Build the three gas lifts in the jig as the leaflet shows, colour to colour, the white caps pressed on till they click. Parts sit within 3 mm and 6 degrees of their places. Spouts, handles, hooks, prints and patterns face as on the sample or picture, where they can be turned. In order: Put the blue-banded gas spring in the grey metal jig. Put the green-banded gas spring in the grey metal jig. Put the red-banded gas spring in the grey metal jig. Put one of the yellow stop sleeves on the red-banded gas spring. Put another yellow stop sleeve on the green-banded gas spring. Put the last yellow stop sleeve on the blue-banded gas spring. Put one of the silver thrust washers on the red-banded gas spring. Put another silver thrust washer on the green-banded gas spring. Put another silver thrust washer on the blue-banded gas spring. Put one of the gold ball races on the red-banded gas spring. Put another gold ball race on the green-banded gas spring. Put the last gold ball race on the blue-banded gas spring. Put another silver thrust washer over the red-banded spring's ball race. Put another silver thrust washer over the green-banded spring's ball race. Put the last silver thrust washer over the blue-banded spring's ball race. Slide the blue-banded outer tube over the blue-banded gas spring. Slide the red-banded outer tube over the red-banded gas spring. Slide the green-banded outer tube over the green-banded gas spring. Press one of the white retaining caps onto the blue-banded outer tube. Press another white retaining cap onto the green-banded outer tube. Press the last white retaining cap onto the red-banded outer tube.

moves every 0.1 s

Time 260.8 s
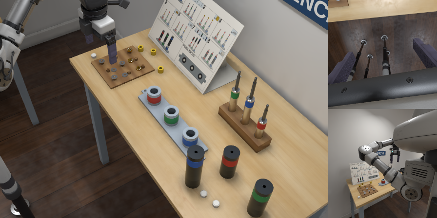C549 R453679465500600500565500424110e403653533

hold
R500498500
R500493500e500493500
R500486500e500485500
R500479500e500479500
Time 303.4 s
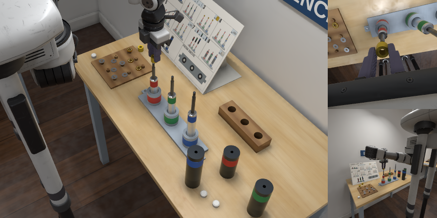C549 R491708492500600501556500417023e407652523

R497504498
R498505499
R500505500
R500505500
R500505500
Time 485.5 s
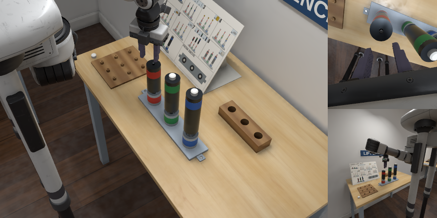C549 R486705489500600500592500460038e401641520

R465518538500489500500
R467520537501489500500
R468524537501489501500
R468526537500489501500
R469528536500489500500
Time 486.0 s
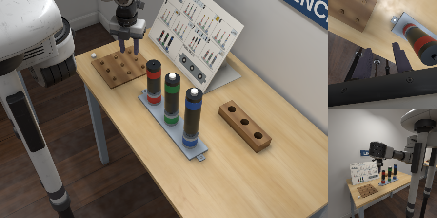C549 R470715506500600500597500477038e378649511

R469528536500489500500
R469528536500489500500
R469528536501489500500
R470528536501489500500
R470528536501489501500
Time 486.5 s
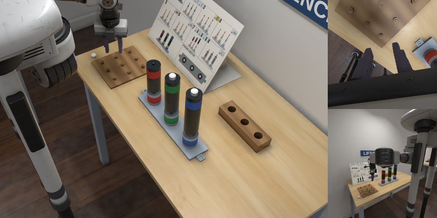C549 R451731527500600500600500499038e366656503

R470528536500489501500
R469529536500489500500
R469529536500489500500
R470528535501489500500
R471526534501489500500
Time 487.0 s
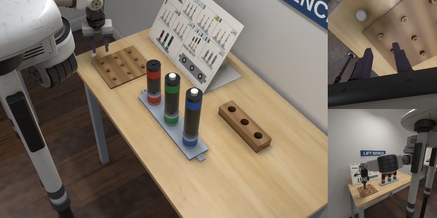C549 R435746546499600500598501519038e362664499

R473525531501490500500
R479519525501492500500
R486513516500495500500
R494506508
R498502503
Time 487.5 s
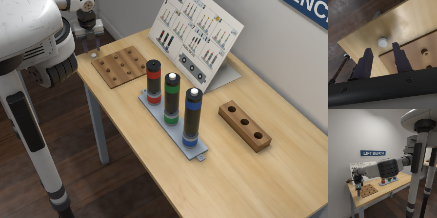C549 R425755557500600500595500530038e362668499

hold
hold
R501509500
R501517501
R501520500
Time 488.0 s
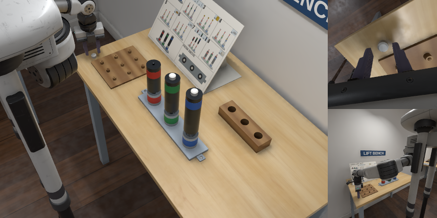C549 R425759557500600500595500530038e362670500

R501517500
R500510500
Re500506499
hold
R501500500500500500462
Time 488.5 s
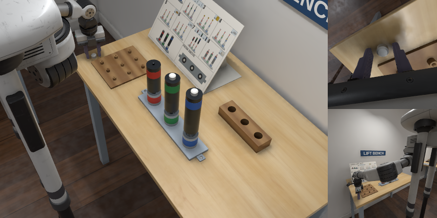C549 R426763557500600500595500530038e363674500

R500500500
hold
hold
hold
hold
hold
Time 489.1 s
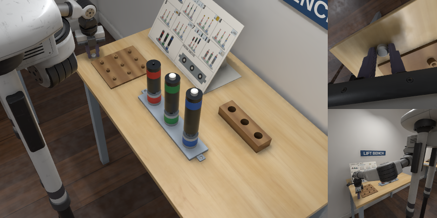C549 R426763557500600500595500530024e363674500

hold
hold
hold
R501490499500501500500
R503479497500504500500
R512470489500507500500
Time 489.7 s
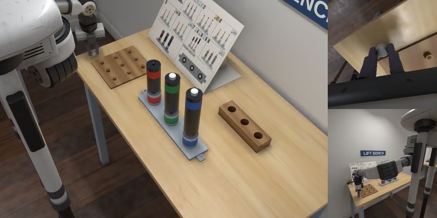C549 R427757556500600500596500527021e362671500

R521467480500510500500
R529467472500512500500
R532469468500513500500
R534471467500513500500
R535472467499513500500e510487509
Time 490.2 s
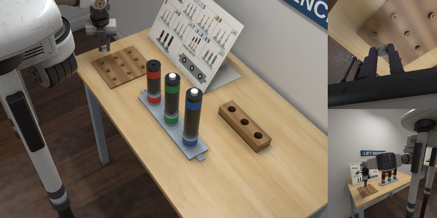C549 R442741541499600501600501505021e364661501

R535472466499513500500e512489510
R535473466499513500500
R535473466500513500500
R536473466500513500500
R536473466500513500500
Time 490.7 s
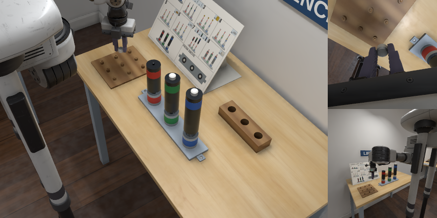C549 R461726523499600501598501481021e372654508

R535473466499513500500
R535474466499513500500
R535474466499513499500
R534476467500513499500
R533480467500512500500
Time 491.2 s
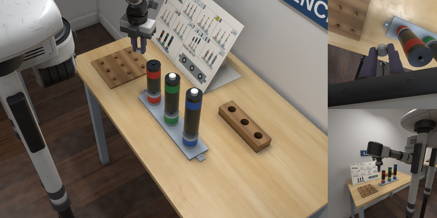C549 R480713506500600501591500459021e389647516

R531486469500511500500
R528490472499509500500
R522495478499507500500
R516498484500505500500
R509500491500503499500
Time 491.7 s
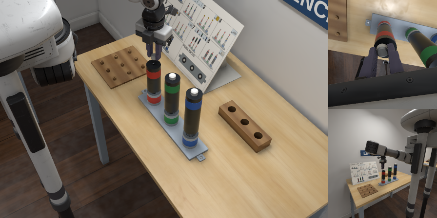C549 R492709494500600501585501447021e406644521

hold
hold
hold
hold
R499501499
R498502497
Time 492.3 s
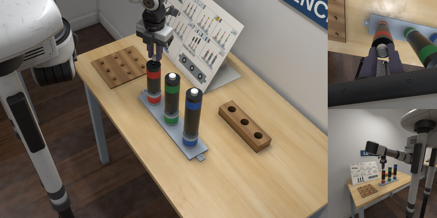C549 R492710493500600500584500446021e406644522

R497503497
R497503497
R498503497
R498503497
R499504498
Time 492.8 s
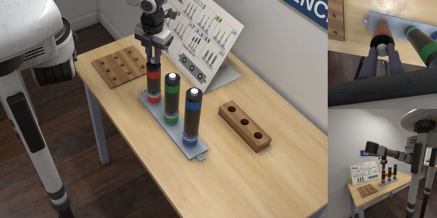C549 R491711492500600500584500446021e406644522

R500505499
R500505500
R500505500
R500505500
R500505500
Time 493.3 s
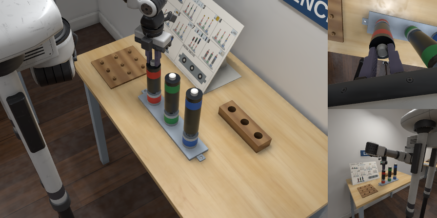C549 R491714491500600500584500447021e406646522

hold
hold
R500500500
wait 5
R500504500
R500508500
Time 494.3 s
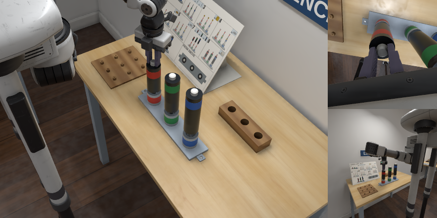C549 R491714491500600500584500446021e406646522

R500511500
R500512501
hold
hold
hold
R500505500
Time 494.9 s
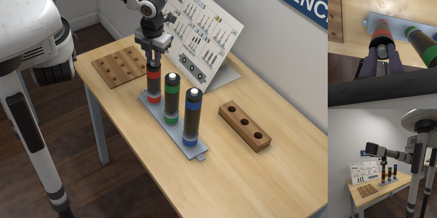C549 R491715492501600501584500446021e406646522

R500501500
R500500500500500501500
R499499500
R499498500
hold
